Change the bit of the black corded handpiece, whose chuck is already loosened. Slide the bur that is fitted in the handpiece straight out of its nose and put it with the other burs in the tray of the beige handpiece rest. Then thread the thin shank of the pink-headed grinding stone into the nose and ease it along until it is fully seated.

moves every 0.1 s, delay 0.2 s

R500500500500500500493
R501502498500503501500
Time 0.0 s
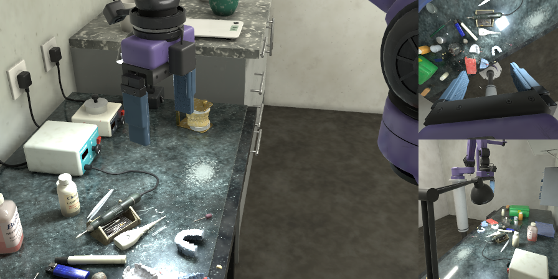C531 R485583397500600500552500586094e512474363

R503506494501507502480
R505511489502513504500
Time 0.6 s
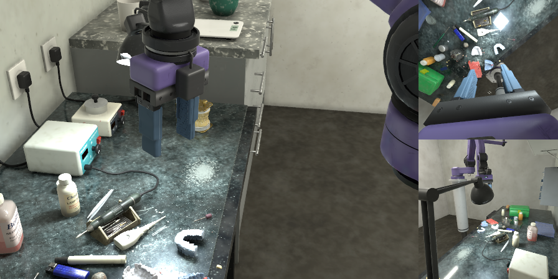C531 R487589391492600504570502572054e513474362

R497525489499530506500
R491526493498531506490
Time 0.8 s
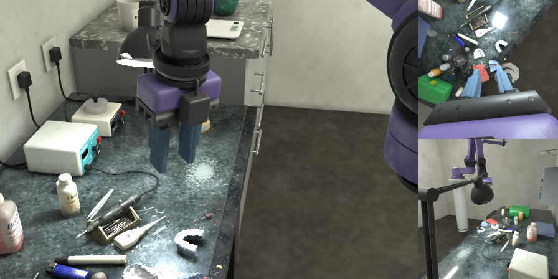C531 R488594387487599508584506554035e512475361

R485527496496532506500
R479526499496532506500
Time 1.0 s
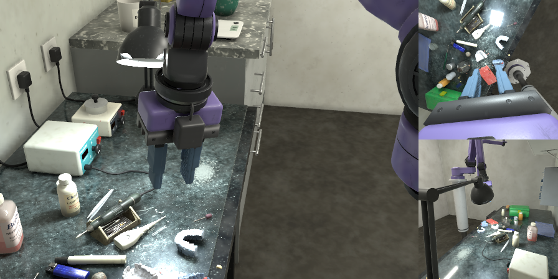C531 R487600385485598510594511533025e511479361

R474526503496532505500e478525507
R468526507496531506500e474526510
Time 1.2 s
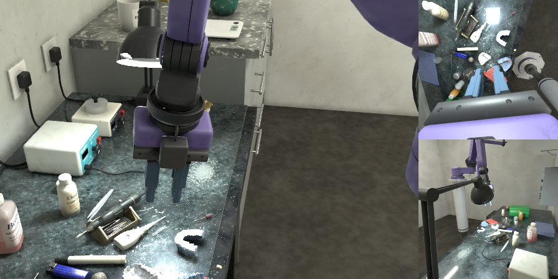C531 R482607385483598512598517503025e506488360

R461525511497530508500
R458523513498528508500
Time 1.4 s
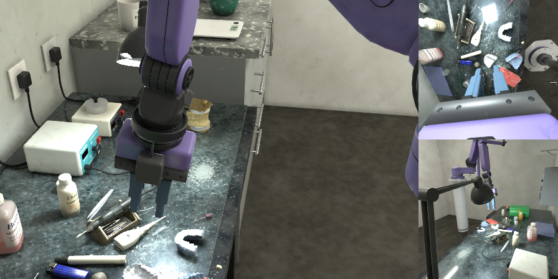C531 R475613386482598513596520480025e501494363

R461519513498524507500
R466514512499519506500
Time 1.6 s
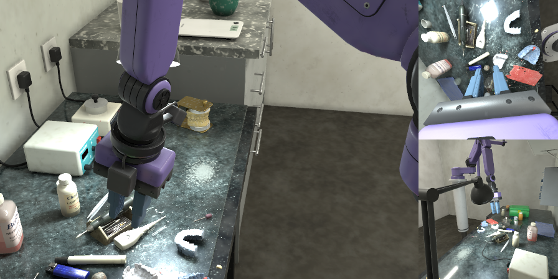C531 R468617388480597515590524464025e498497363

R473511510500514505500
R483507506500509504500
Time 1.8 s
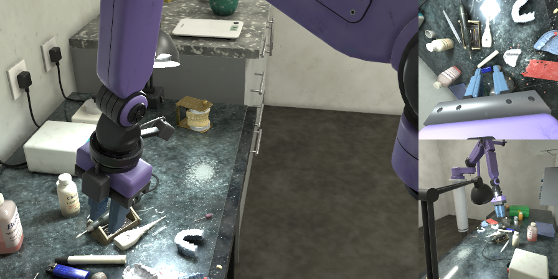C531 R460622391478596517581528449025e493503364

R493502503500504502500
hold
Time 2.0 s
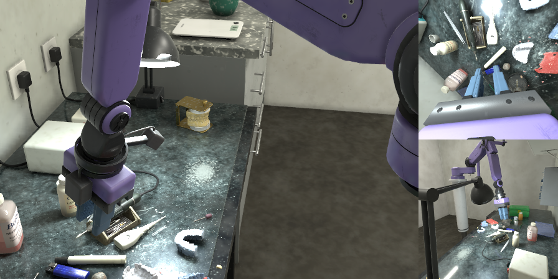C531 R455624393477595519575530441025e489507365

hold
hold
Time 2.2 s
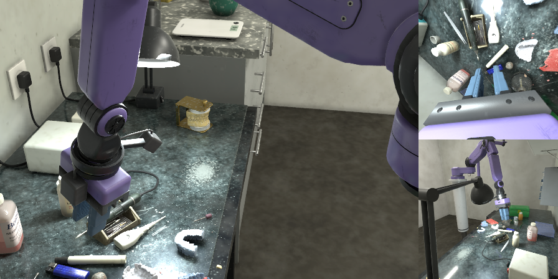C531 R454624393476595519574531440025e489508365

R497504503
R493509506500499500497
R490513510
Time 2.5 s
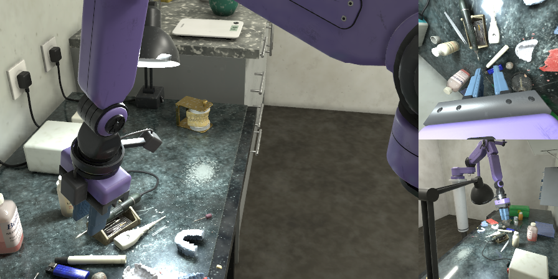C531 R454624393476595519574531440025e489508365

R487516512500499500500
R487518513
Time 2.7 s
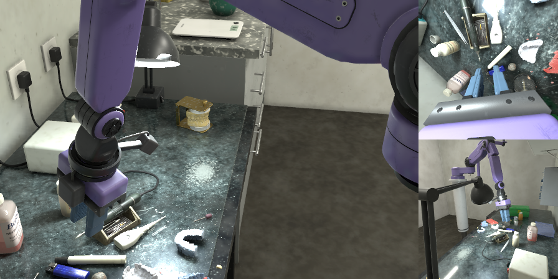C531 R452627395476595519574531441025e488510366

R488517512500499500500
R490514509
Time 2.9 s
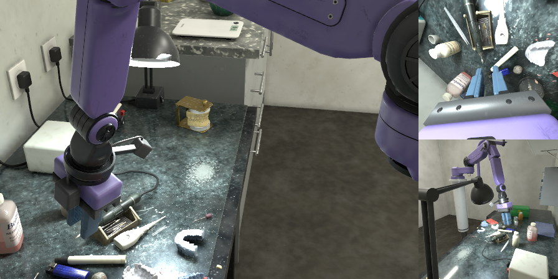C531 R449630397476595519575531441022e486513370

R493510505
R496505501
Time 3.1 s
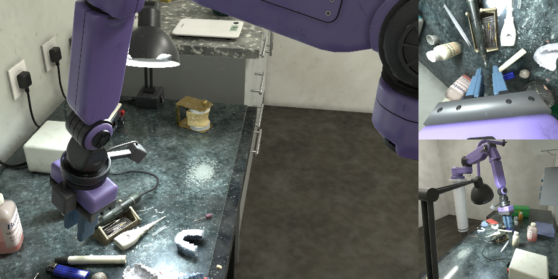C531 R447634400476595519575531441022e484517374

hold
R499500500
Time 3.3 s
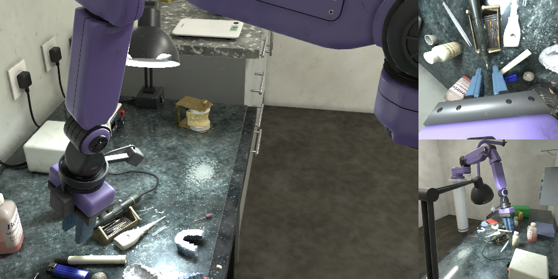C531 R446636401476595519575531442022e484520376

hold
hold
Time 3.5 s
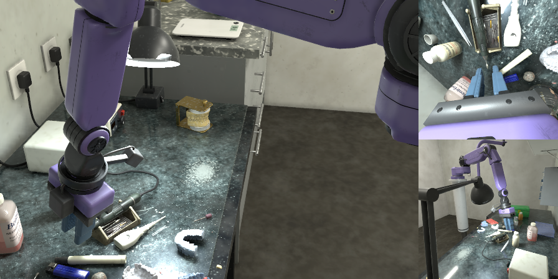C531 R446636401476595519575531442022e484520376

R499505502500500500497
R498510503
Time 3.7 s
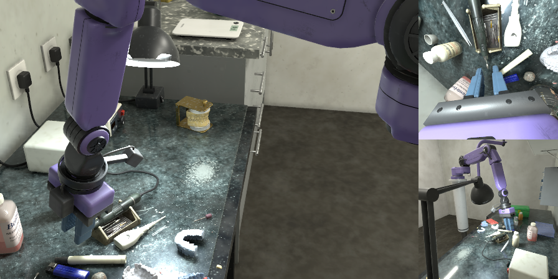C531 R446636401476595519575531442022e484520376

R497511503
R498510502500500500497
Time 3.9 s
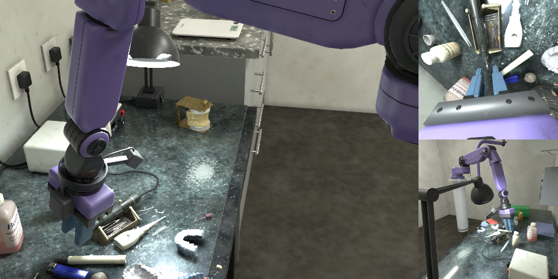C531 R445638401475595519575531442022e484521376

hold
R499501501
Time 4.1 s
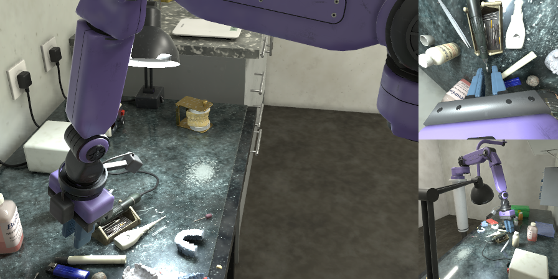C531 R445640402475595519575531442016e484524377

R499500501
R500500501499500499484
